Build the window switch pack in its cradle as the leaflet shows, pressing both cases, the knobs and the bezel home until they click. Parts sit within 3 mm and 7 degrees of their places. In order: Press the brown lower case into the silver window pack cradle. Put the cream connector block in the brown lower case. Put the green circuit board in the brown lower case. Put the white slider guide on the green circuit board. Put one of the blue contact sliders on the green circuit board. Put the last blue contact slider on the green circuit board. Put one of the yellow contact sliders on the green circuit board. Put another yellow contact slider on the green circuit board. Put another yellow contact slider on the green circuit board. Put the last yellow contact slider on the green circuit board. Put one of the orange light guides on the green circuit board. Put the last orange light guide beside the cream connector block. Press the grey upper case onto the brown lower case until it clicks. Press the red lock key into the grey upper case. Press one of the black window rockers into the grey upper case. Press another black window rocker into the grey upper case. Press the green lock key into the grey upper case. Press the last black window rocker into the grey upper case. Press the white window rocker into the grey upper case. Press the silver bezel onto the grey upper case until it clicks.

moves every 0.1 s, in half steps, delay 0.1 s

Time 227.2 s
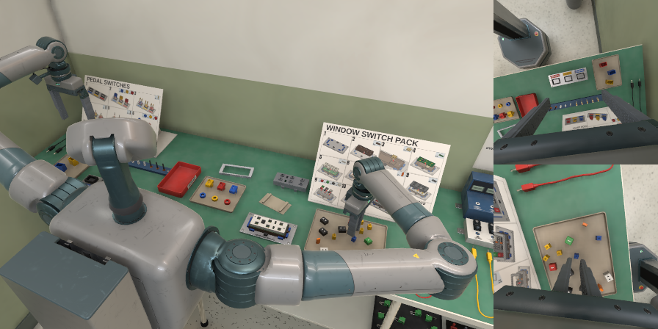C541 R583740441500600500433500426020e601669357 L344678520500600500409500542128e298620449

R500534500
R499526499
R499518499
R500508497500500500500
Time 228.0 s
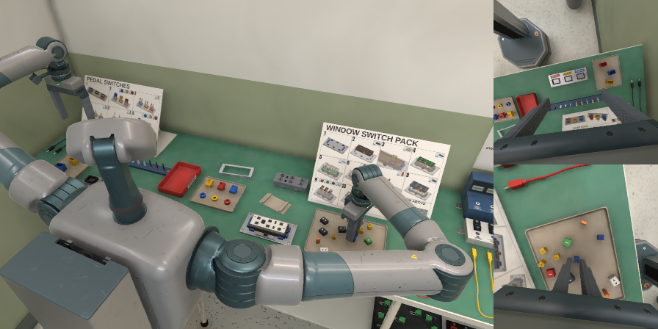C541 R583746441500600500429500429020e600672358 L344678520500600500409500542128e298620449

hold
hold
R500494497
R499472499
R496446501500502500500
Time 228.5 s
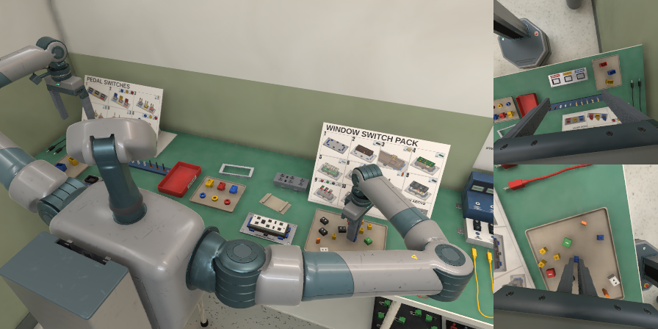C541 R583746441500600500429500429011e600672358 L344678521500600500409500542128e298620449

R474428507500508500500
R445430514500516500500
R401448525500534500500e494482562
R367470534500552500500
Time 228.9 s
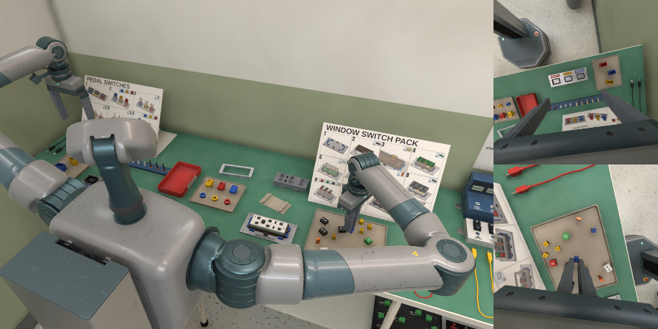C541 R579736442500600500426500432011e601669359 L344678520500600500409500542128e298620449

R342486540499568501500
R334496543499578501500
R332498544499584501500
R334500543501586501500e454512636
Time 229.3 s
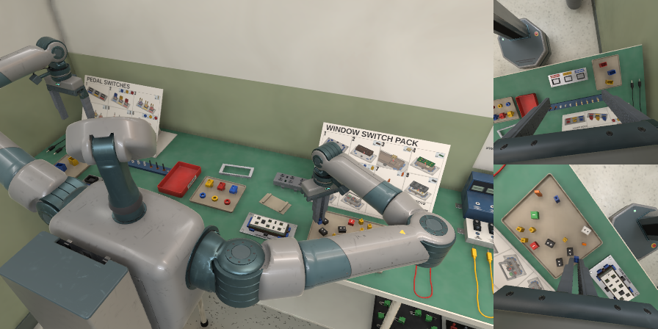C541 R551732450501600500405500469011e598668376 L344678521500600500409500542128e298620449

R332498541501584501500e442510642
R335500541501580501500e434512638
R345504538500568503500e425516632
R367510534501554501500
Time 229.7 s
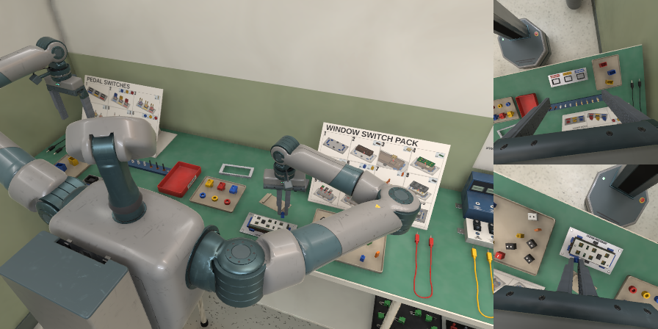C541 R522733458501600500402501518011e589670401 L344678521500600500409500542128e298620449

R407522522501532501500
R446530511
R479526503
hold
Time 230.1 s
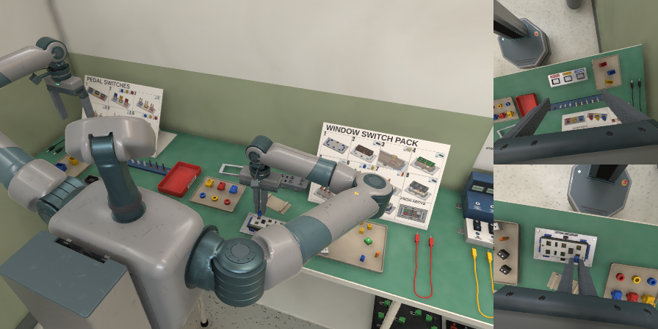C541 R506737462500600500407500536011e578674416 L344679521500600500409500542128e298620449

hold
hold
hold
hold
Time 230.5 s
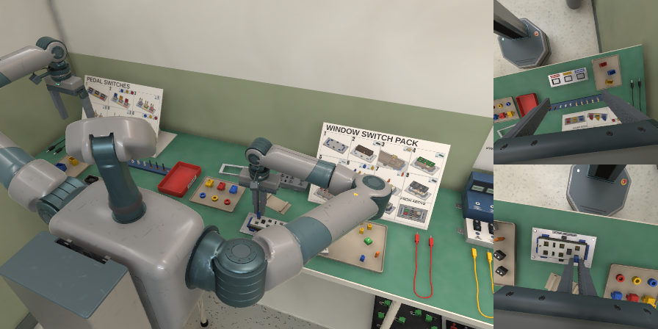C541 R506738462500600500407500536011e578675417 L344678521500600500409500542128e298620449

hold
R504498496
hold
hold
hold
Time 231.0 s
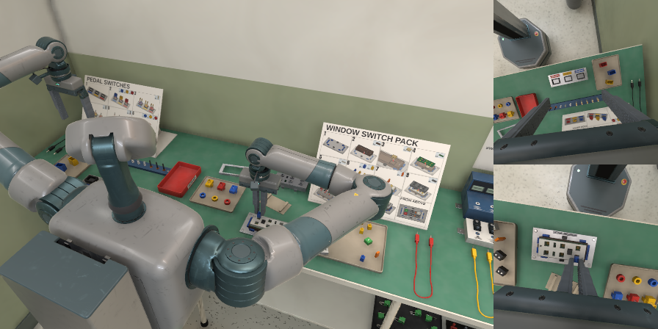C541 R506738462500600500407500536011e578675417 L344678521500600500409500542128e298620449

R500498497
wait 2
R500500497
R500502497
R500506497
R500510497
R500512497
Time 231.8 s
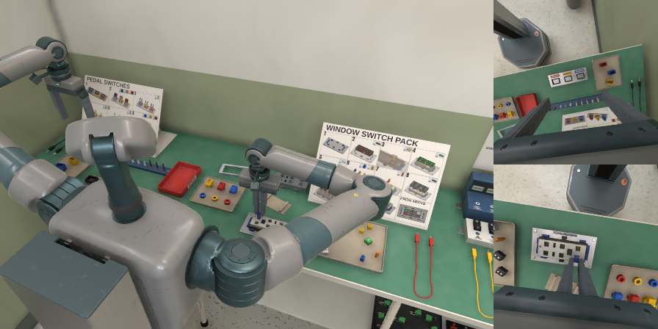C541 R506738462500600500407500536011e578675417 L344678521500600500409500542128e298620449

R500514497
R500512497
R500512497
R501508499
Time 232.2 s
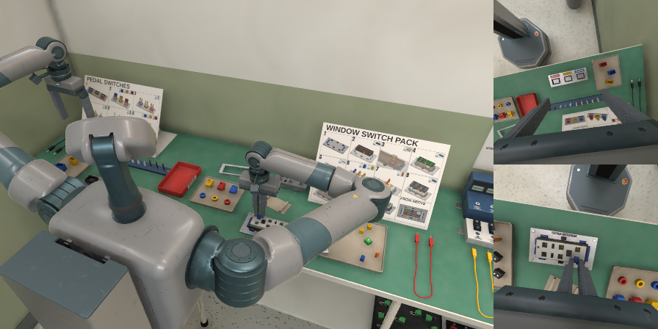C541 R506741462500600500407500536011e578677416 L344678521500600500409500542128e298620449

hold
hold
hold
R500498497500502500510
R500498497500502500505
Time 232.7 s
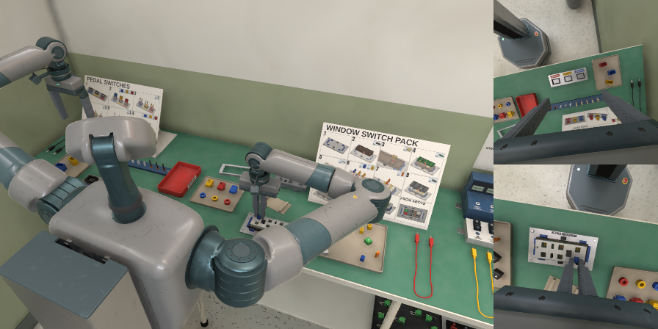C541 R506742462500600500407500536011e578678416 L344678521500600500409500542128e298620449

hold
hold
R500488497
R501468499
R501456499
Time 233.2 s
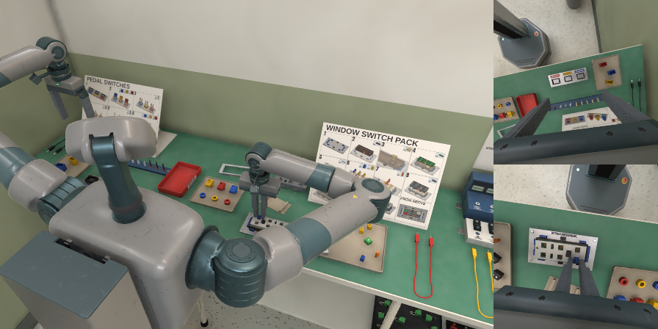C541 R506742462500600500407500536016e578678416 L344678521500600500409500542128e298620449

R501460499
R512474489
R532486479
R566494462500502500500
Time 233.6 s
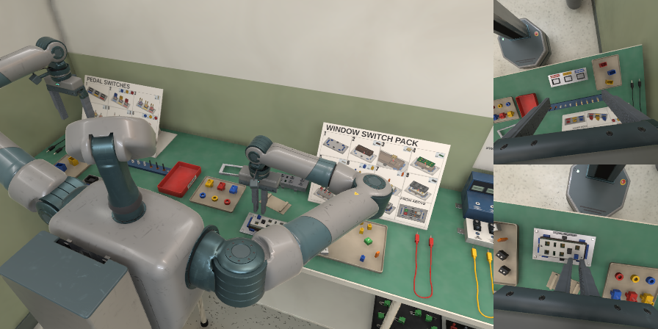C541 R506735462500600500407500536016e578674417 L344678521500600500409500542128e298620449

R598498444500504500500
R622500430500508500505e576492372
R636500423500510500500e575488354
R641500421500510500500e564484347
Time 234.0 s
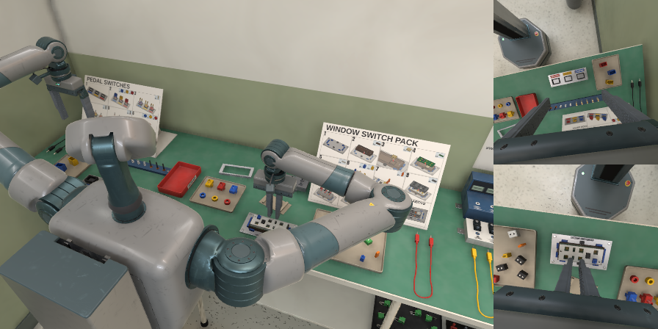C541 R521735454500600500408500538021e588673402 L344678521500600500409500542128e298620449

R641500421500512500500e553482344
R643500419499512499500
R643500419499514499500
R643500419500514500500
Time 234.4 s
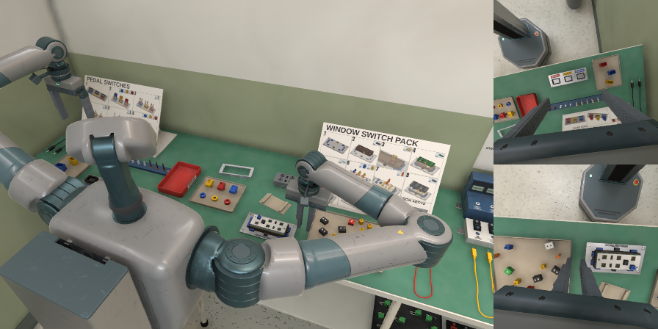C541 R545735440500600500410499544021e598670374 L344678521500600500409500542128e298620449

R643500419500512500500
R638502421500510500500
R630504426499510499500
R608512437499508499500
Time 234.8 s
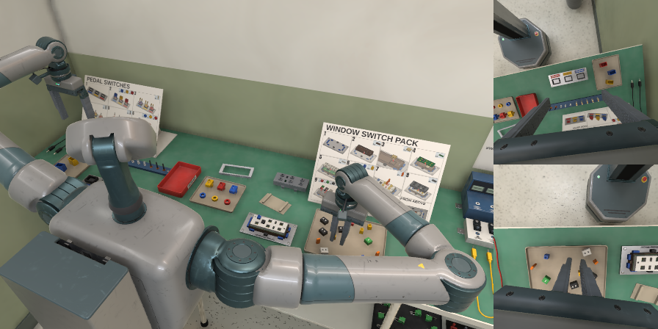C541 R570735427499600501414499551021e601668347 L344678520500600500409500542128e298620449

R577520457
R544520474
R519514488
hold
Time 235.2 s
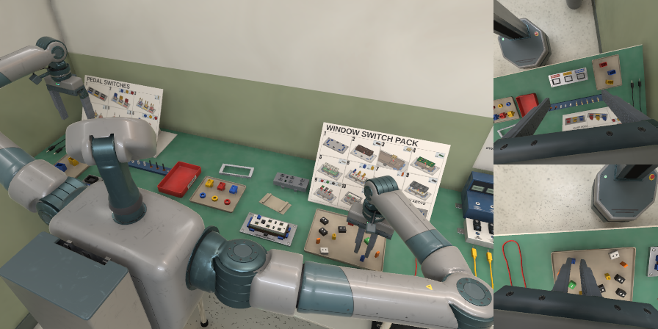C541 R585738419499600500416499554021e600667334 L344678520500600500409500542128e298620450

hold
hold
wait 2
R497498500
hold
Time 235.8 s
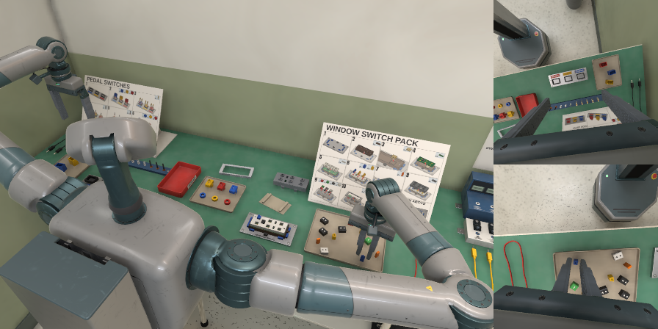C541 R586739418500600500416500554021e599667334 L344678520500600500409500542128e298620450

hold
hold
R500512497501504499500
R500524497501506499500
R500534497500506500500
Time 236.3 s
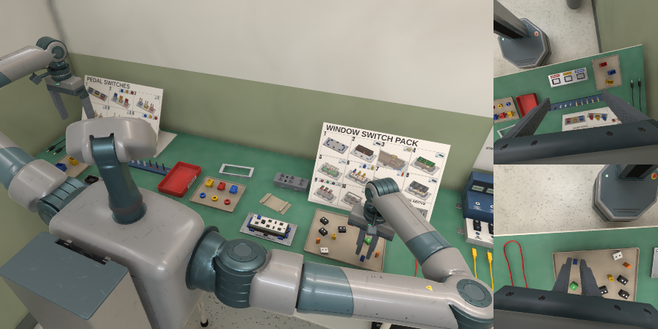C541 R586739418500600500416500554021e600667334 L344678520500600500409500542128e298620450

R499534499
R499528499
R500518497
R500508497
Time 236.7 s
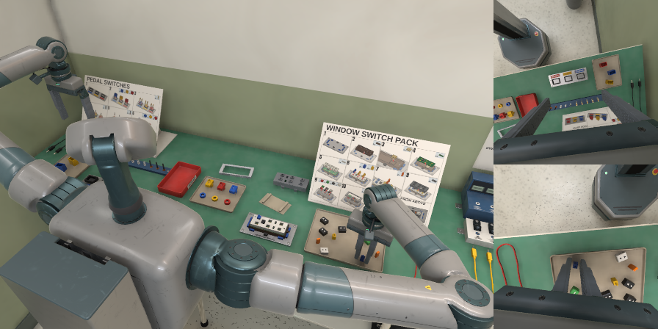C541 R586745418500600500417500556021e600668334 L344678520500600500409500542128e298620450

hold
hold
R499498499501500499486
hold
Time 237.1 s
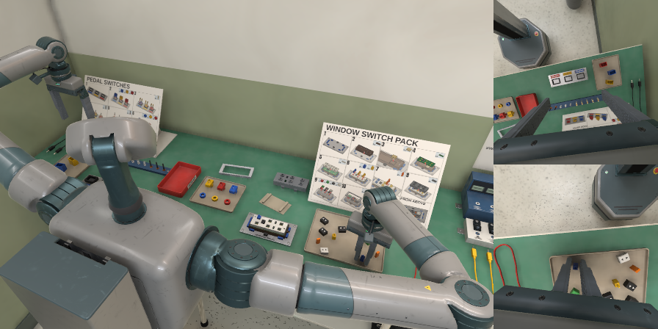C541 R586746418500600500418500557021e599669334 L344678520500600500409500542128e298620450

hold
hold
hold
hold
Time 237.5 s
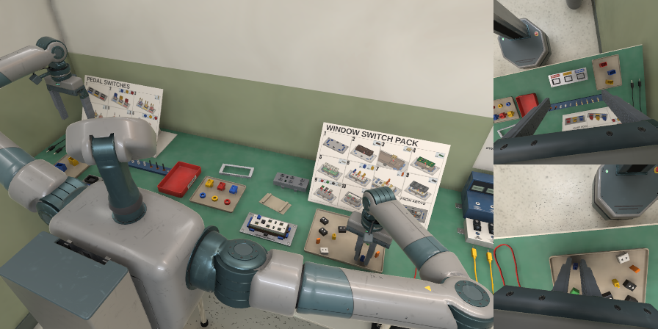C541 R586746418500600501417500556018e599669334 L344678520500600500409500542128e298620450

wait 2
R501494499500500500495
R501472499
R497448500
R477432507
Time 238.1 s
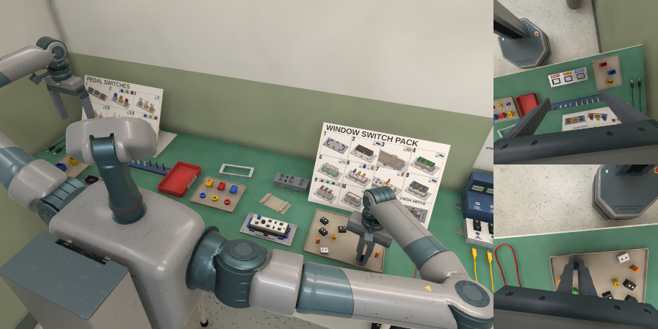C541 R586745418500600500418500557011e599668334 L344678520500600500409500542128e298620450

R451434517500498500500e505486533
R418448531499494501500e508488560
R395468541499492501500e509496581
R379484548499490501500
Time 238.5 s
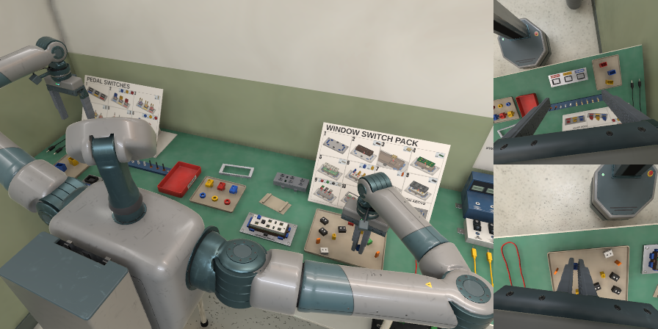C541 R581735420501600501417500556011e600666338 L344678520500600500409500542128e298620450

R373494550500490500500
R370496550500490500500
R370498550501488501500
R370498550500488503500
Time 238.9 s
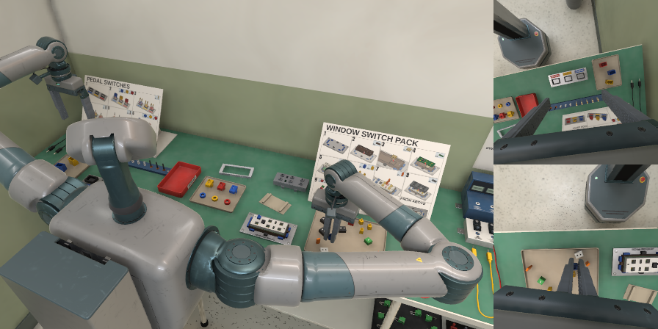C541 R558732429501600500414501551011e601668356 L344678521500600500409500542128e298620450

R370500550500488503500
R370500550501488501500e462508645
R370500550501488501500
R372498549501488501500
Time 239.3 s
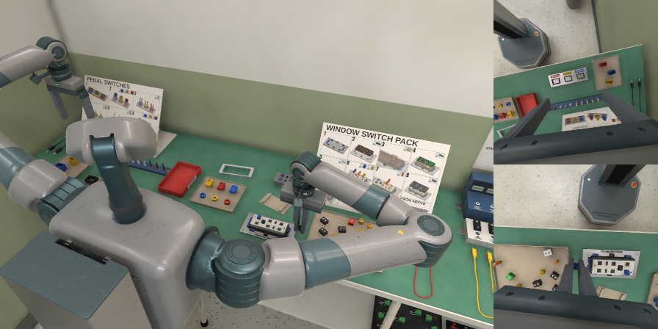C541 R538732437500600500411500545011e597670381 L344678521500600500409500542128e298620449

R373500547501490501500
R379504548501492501500
R389510544501492501500
R419522530
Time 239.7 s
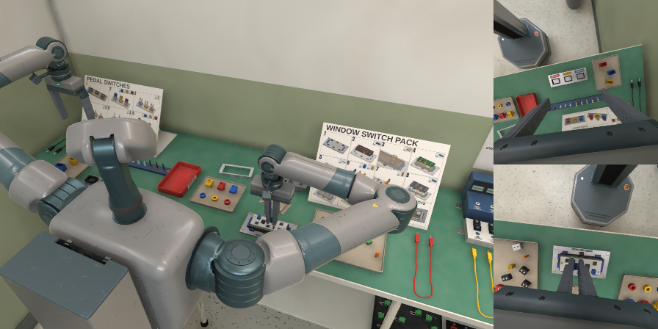C541 R513733448501600500408500539011e586672405 L344678521500600500409500542128e298620449

R452530516
R483526505
hold
R500502497500500500500
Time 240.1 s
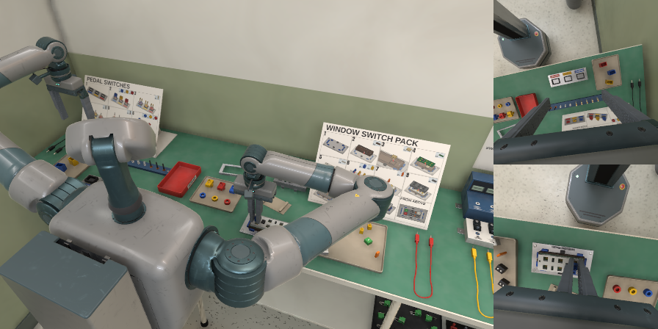C541 R502737452500600500407500537011e579676416 L344679521500600500409500542128e298620449

hold
hold
R503500497
R504502496500498500500
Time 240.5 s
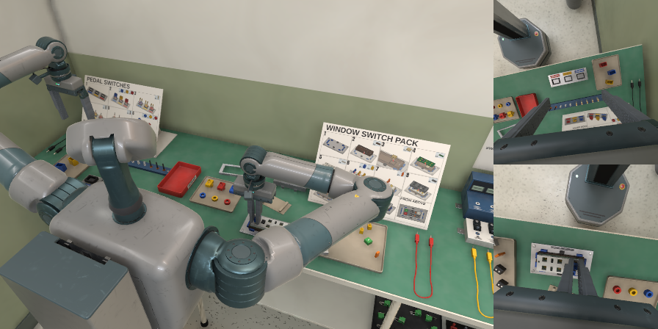C541 R502738452500600500407500537011e578676416 L344678521500600500409500542128e298620449

R504506496
R502510496
R500512497
R500514497
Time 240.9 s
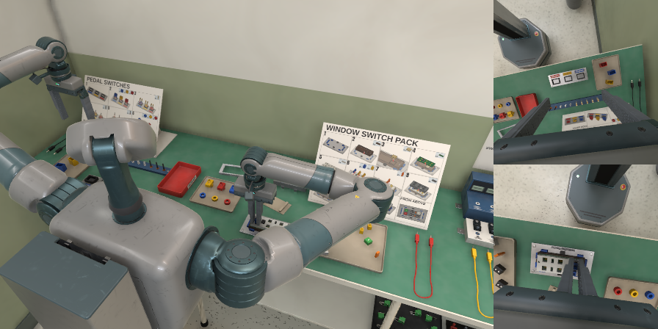C541 R502738452500600500407500536011e579677415 L344678521500600500409500542128e298620449

R501514499
R501512499
R501508499
hold
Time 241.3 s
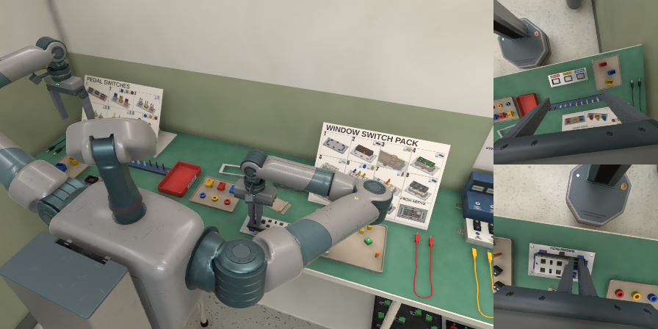C541 R502741452500600500407500536011e578678415 L344678521500600500409500542128e298620449

hold
R500500497500500500510
R500500497500500500505
R500496497
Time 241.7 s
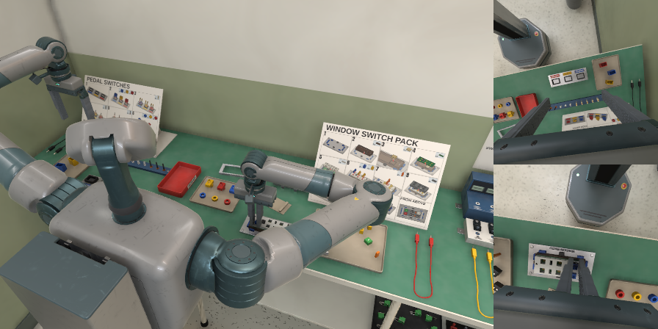C541 R502742452500600500407500536021e578679415 L344678521500600500409500542128e298620449

R500478497
R500460497
R501456499
R506464497
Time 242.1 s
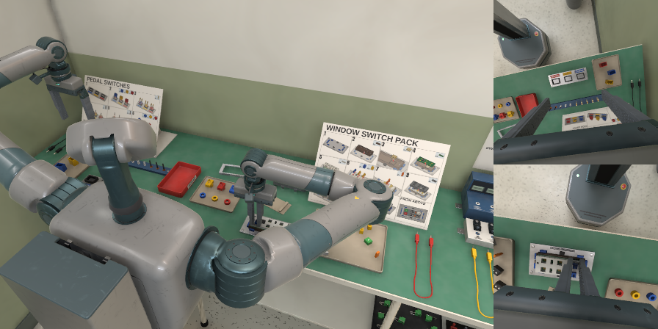C541 R502739452500600500407500536016e579677415 L344678521500600500409500542128e298620449

R527480491
R556492487500498500500
R600498480500494500500
R633500474500490500505e571484382
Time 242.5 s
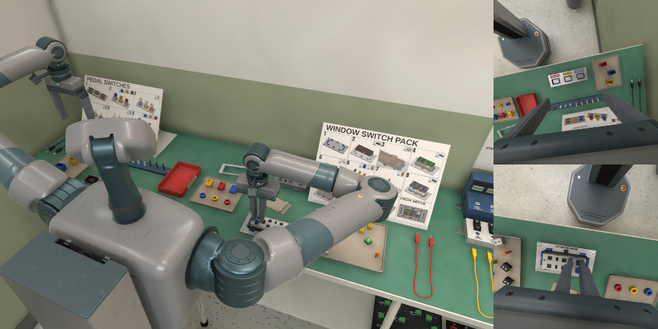C541 R504735451500600500407500536016e581674412 L344679521500600500409500542128e298620449

R657500468500488500500
R664500467500486500500
R666500466500484500500
R664500467501484499500
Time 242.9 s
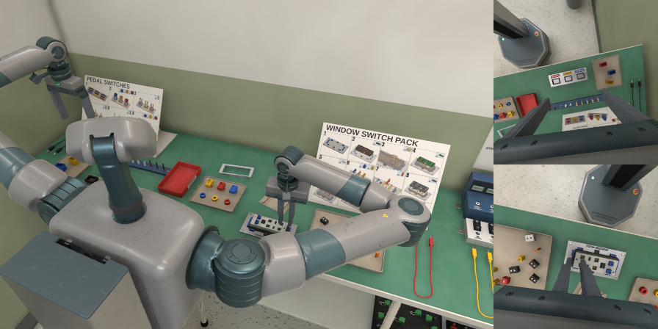C541 R527735447500600500405500530021e594672389 L344678521500600500409500542128e298620449

R660504468501484499500
R647508469500486497500
R613516476
R574522484
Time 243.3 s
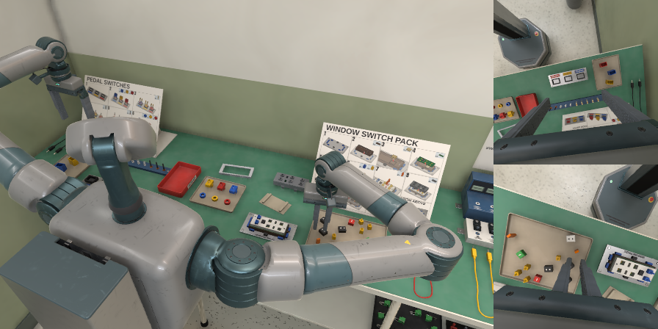C541 R555735442499600500402499521021e600670367 L344678520500600500409500542128e298620449

R536518492501498499500
hold
R503502497
hold
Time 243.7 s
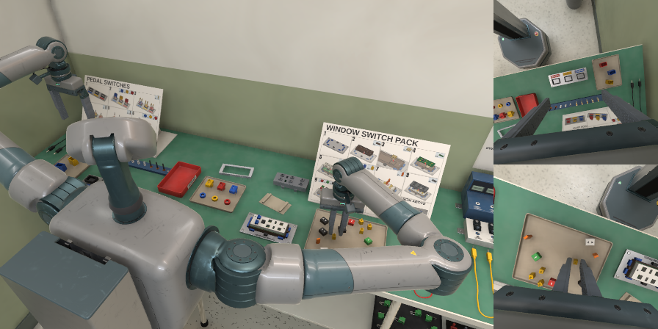C541 R568739440500600500402500518021e600671360 L344678521500600500409500542128e298620449

hold
R499510499499494499500e500498508
R499524499497488500500
R499534499499488501500
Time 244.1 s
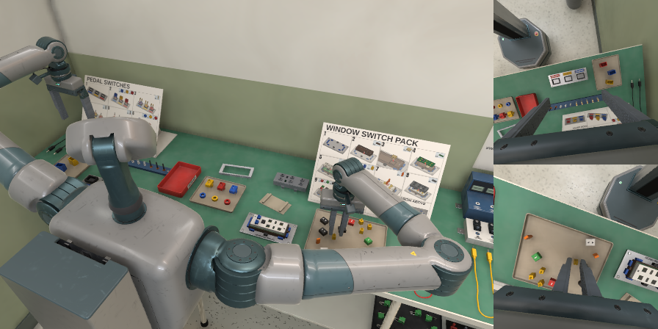C541 R568739439500600501401500517021e600671360 L344678520500600500409500542128e298620449

R500536497
R500526497
R500516497
hold
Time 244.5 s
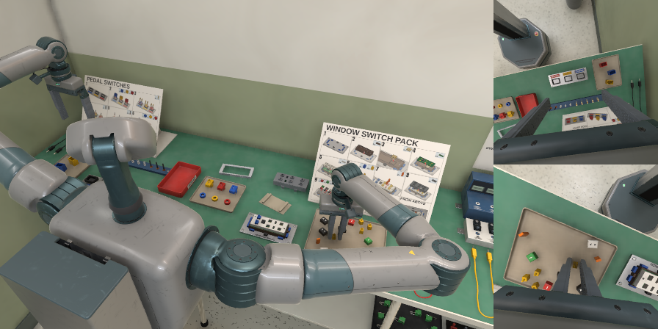C541 R568745440500600500401500512021e600672361 L344678521500600500409500542128e298620449

hold
hold
R500500497501500499486
hold
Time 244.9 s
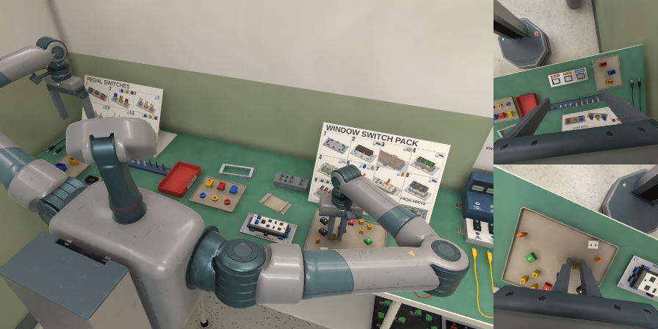C541 R568746440500600500401500512021e600673361 L344678521500600500409500542128e298620449

hold
hold
R500486500
R500462500500500500495
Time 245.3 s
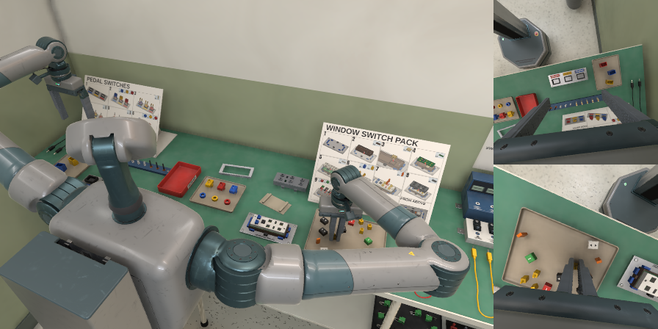C541 R568746439500600500401500512011e600673361 L344678520500600500409500542128e298620449

R490442501
R473434500500502500500
R446442506500506500500
R417458510499510501500
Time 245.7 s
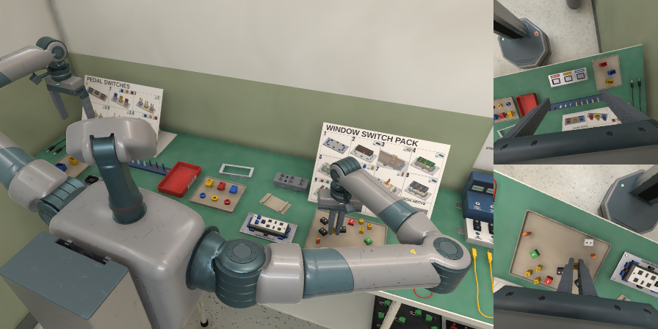C541 R566739440500600501401500512011e600670361 L344678520500600500409500542128e298620449

R394474517499514501500e489492577
R380484520499516501500
R373492518500518500500
R372496516500518500500
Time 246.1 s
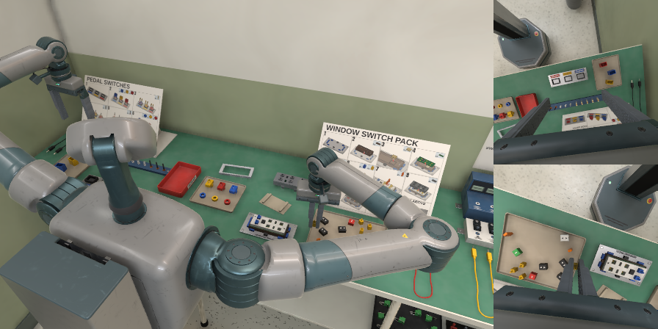C541 R547733443500600500402500521011e599669373 L344678521500600500409500542128e298620449

R373500515500518500500
R375500516500518503500
R382504515500516503500
R394508515500512503500
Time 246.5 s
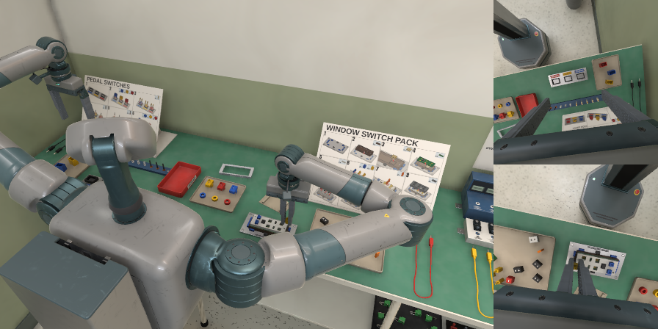C541 R525733446501600500405501531011e593671392 L344678521500600500409500542128e298620449

R420518510500508500500
R450526505
R476526500501502501500
R493516498
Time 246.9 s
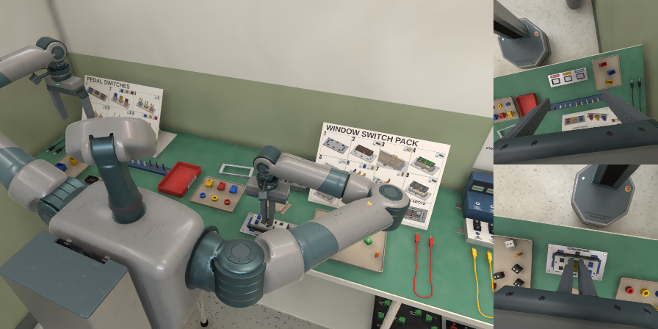C541 R512736449501600499407501536011e585674406 L344679521500600500409500542128e298620449

hold
hold
hold
R501500499
